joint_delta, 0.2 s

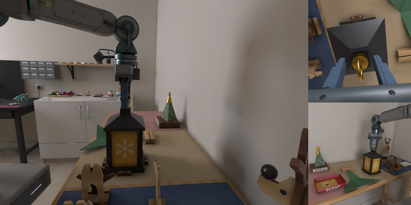R joints -35 11 -18 91 3 80 -165, 487 154 218, -1 0 -100, -4 100 0, 48. Torso joints 405. Camera 579 -365 327, 0 98 -20, 100 0 3

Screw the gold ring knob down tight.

R492501489499504500635460
